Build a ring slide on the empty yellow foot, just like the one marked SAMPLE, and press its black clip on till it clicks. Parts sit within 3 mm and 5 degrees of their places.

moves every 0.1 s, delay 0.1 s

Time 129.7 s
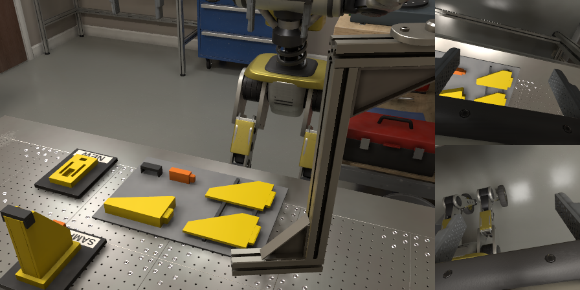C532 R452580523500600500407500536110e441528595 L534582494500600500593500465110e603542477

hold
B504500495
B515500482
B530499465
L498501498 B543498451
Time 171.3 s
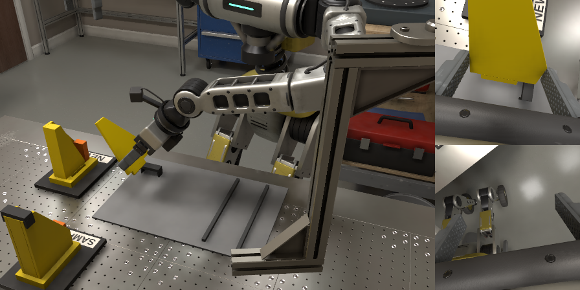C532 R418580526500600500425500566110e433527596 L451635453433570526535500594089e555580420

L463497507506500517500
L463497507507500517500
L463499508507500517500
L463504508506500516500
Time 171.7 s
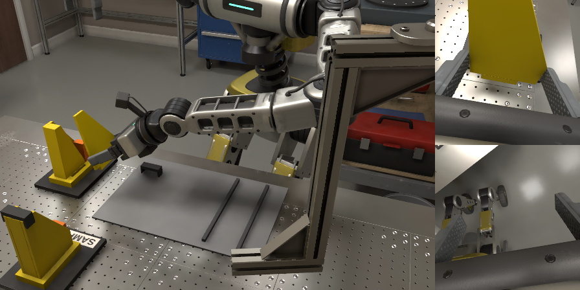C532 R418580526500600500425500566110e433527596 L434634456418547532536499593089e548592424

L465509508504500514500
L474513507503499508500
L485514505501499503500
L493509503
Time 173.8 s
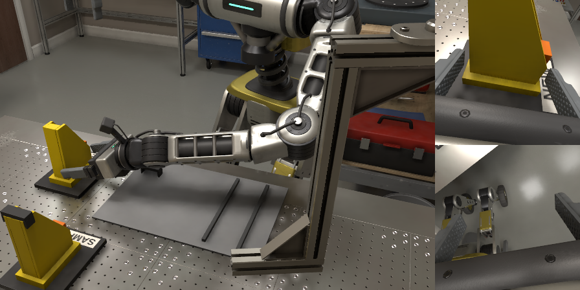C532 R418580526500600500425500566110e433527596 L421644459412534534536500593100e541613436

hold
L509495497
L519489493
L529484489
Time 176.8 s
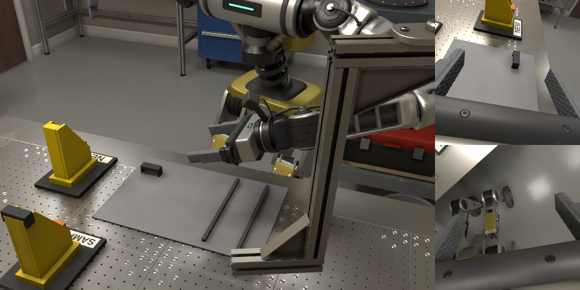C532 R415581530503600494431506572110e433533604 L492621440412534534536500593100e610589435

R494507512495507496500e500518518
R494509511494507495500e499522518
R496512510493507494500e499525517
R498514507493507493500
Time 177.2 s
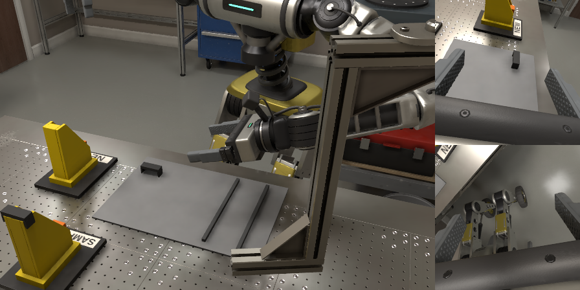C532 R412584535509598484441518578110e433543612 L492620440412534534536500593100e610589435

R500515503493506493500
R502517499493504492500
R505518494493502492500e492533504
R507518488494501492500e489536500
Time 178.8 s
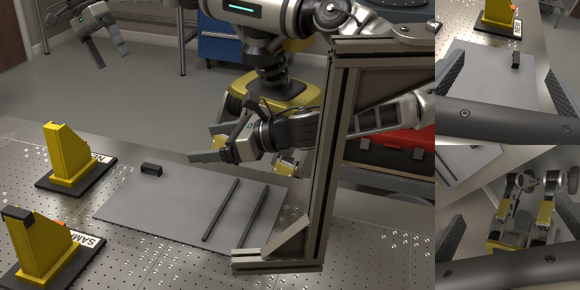C532 R441603502542588477432548555110e410577581 L492621440412534534536500593100e610590435

R522500485504490509500e495481465
R518501488504491510500e498478469
R514501491504492511500e500475473
R511501493504493512500e502475475
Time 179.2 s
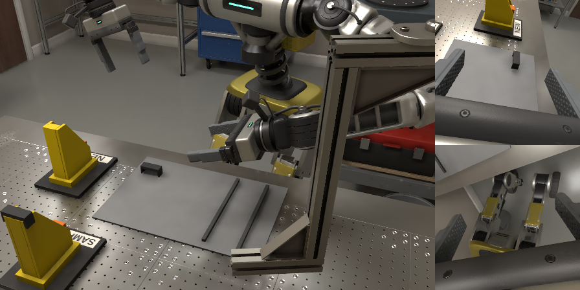C532 R450603496531594488418533547110e409568567 L492621440412534534536500593100e610589435

R508501494503494511500e504475478
R505501496503495511500e505476482
R502501497503496510500e505480485
R500500498503496509500e506481487
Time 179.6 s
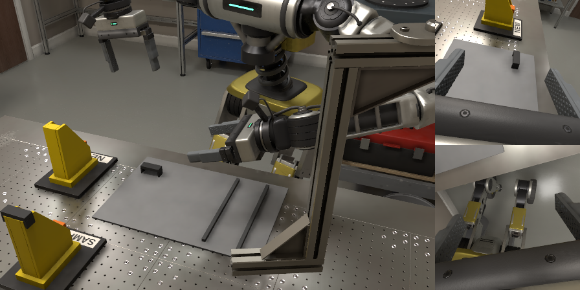C532 R453604494515599496410515540110e411557558 L492621440412534534536500593100e610589435

R499500498502497508500
R499500499501498507500e505487492
R499500500501498506500
R499499500501499504500e504490496
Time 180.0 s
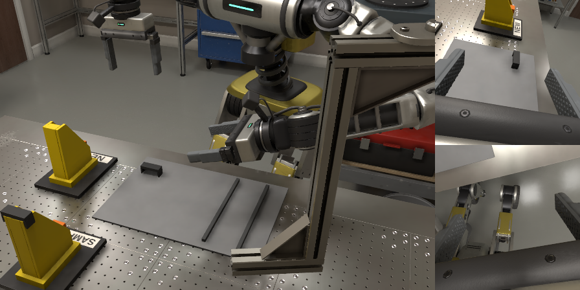C532 R453604493503600499407503537110e413551555 L492620440412534534536500593100e610589435

R499500500501500502500
hold
hold
R502508493500500500460
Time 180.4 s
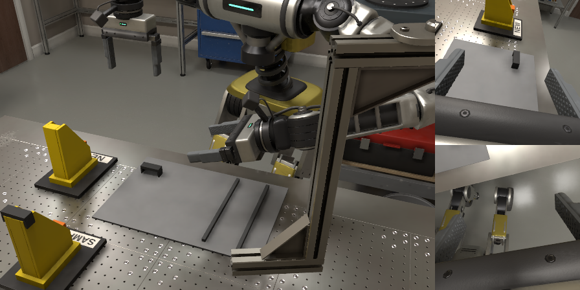C532 R452604493500600500407500536110e414550554 L492620440412534534536500593100e610589435

R504516486500500500460
R507526478500499500473
R509533472
R510537468e508513465
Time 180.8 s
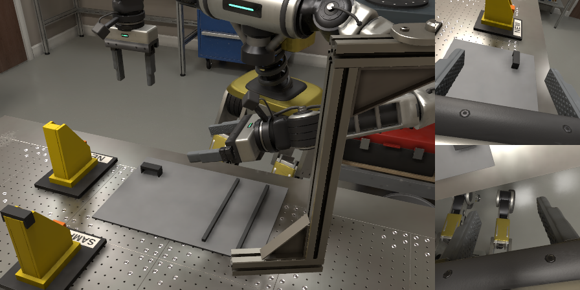C532 R455613486500600500407500536068e415554544 L492620440412534534536500593100e610589435

R511538467e511514464
R511538467
R510538468
R509539471
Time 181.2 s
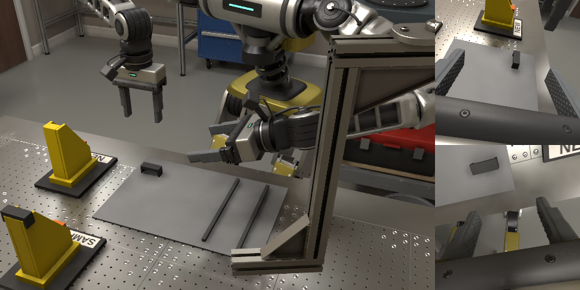C532 R459630471500600501406500535068e421562528 L492621440412534534536500593100e610589435

R508537476
R504530486
R501521494
R500511498
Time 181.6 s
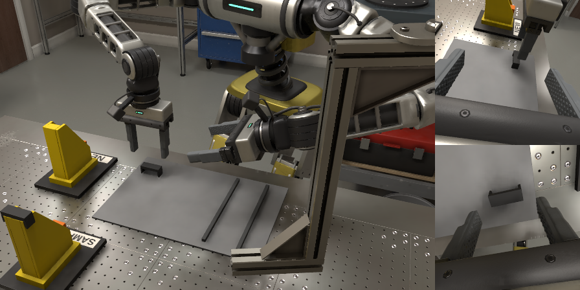C532 R462644463500600501406500535068e424570521 L492620440412534534536500593100e610589435

hold
hold
hold
hold
R500508500
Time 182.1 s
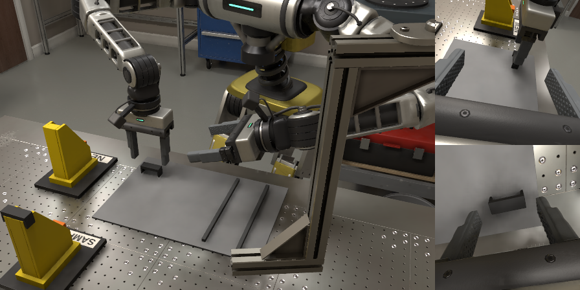C532 R462646463500600500406500535068e425571521 L492620440412534534536500593100e610589435

R501517500
R501519500500501500500
R500516500
R500509500
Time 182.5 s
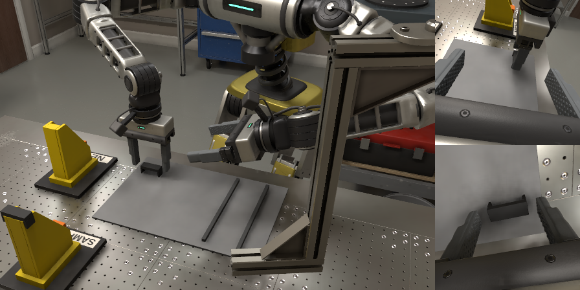C532 R462652462500600500407500536068e425575520 L492620440412534534536500593100e610589435

hold
hold
R500500500500500500460
R500500500500500500460
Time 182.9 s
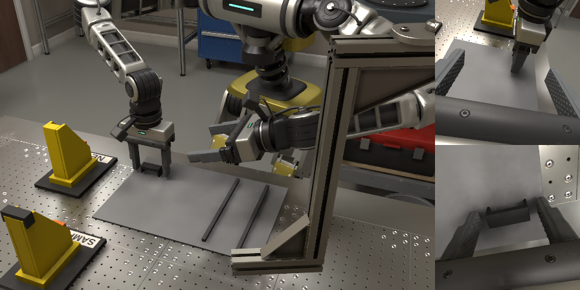C532 R462654462500600500407500536066e425575520 L492620440412534534536500593100e610589435

R500500500500500500460
R500500500500500500490
R500498500500500500490
R500489500500500500490
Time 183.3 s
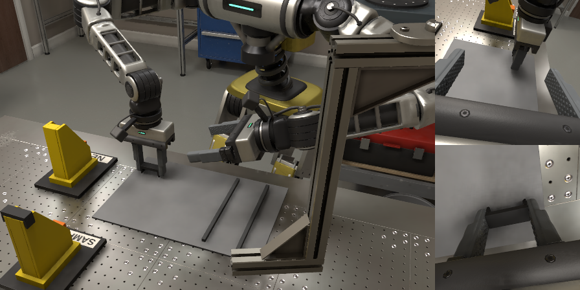C532 R462654462500600500407500536047e425575520 L492620440412534534536500593100e610589435

R500480500
R500477501
R500480500e499487502
R500488500e500489501
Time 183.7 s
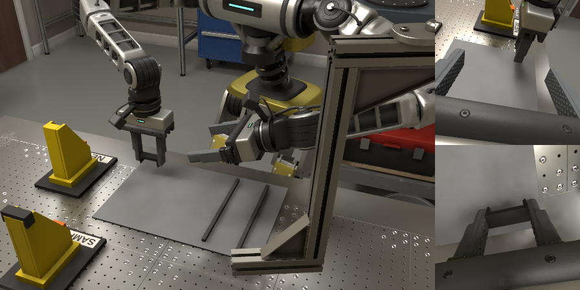C532 R462645463500600500407500536047e424570521 L492620440412534534536500593100e610589435

Re501496499
hold
hold
R496493499
R491483498
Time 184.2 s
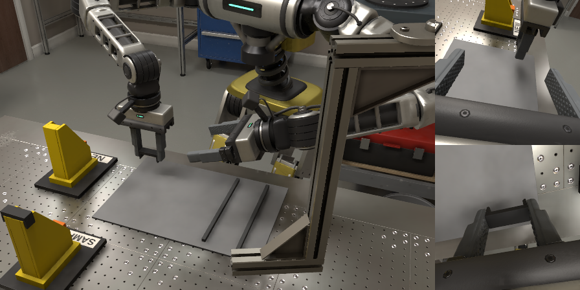C532 R462643463500600500407500536047e424568521 L492620440412534534536500593100e610589435

R486473497
R483466497
R480460496
R478459495
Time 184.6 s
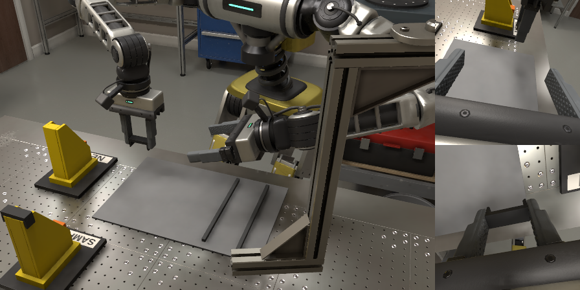C532 R455630461500600500407500536047e423562525 L492620440412534534536500593100e610589435

R475461495
R470465494
R464474493
R459482491500499501500
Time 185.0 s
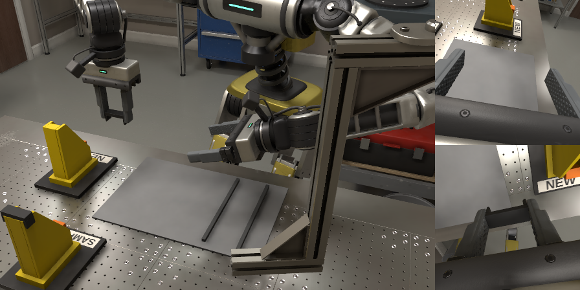C532 R443614459500600500407500536047e422556528 L492620440412534534536500593100e610589435

R456490490
R455497490
R457502492
R462504493
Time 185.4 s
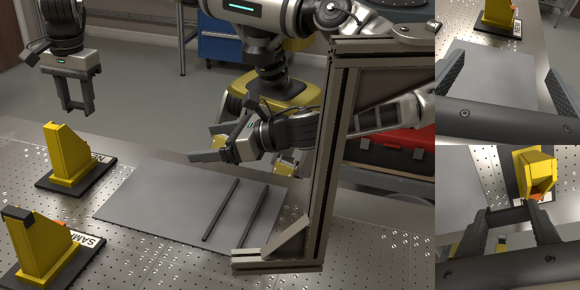C532 R424610455500600500406500535047e423558526 L492620440412534534536500593100e610589435

R475508495
R488511497
R496507498
hold
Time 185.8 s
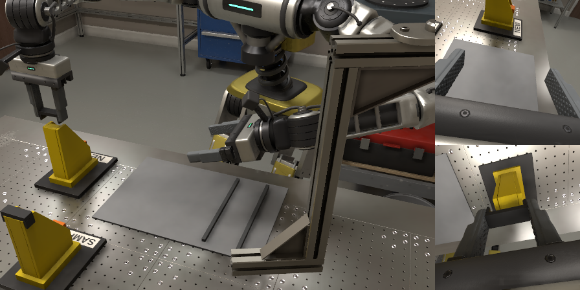C532 R414614453500600500406500535047e423561524 L492620440412534534536500593100e610589435

hold
hold
hold
R500505500
R500509500500501500500
